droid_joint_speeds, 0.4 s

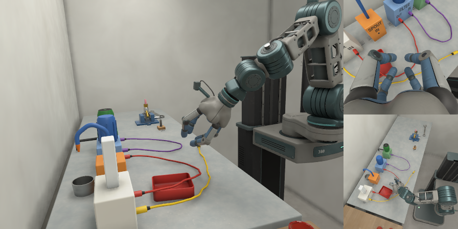R joints 20 59 11 119 37 19 169, 99 -501 149, -49 -47 -73, -11 87 -49, 36, tips 0 -28 157, 27 0 158, 0 28 157, -27 0 157. Torso joints 582. Base. Camera 810 -819 391, -92 33 -21, 34 94 -6

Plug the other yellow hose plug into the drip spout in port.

[-0.65, 0.98, 0.50, -0.64, 0.24, 0.28, 0.08, 0.77, 0.000, 0.000, 0.000, 0.000, 0.000, 0.000, 0.000, 0.000, 0.000, 0.000, 0.000, 0.000, -0.001, 0.000, 0.000, 0.000]
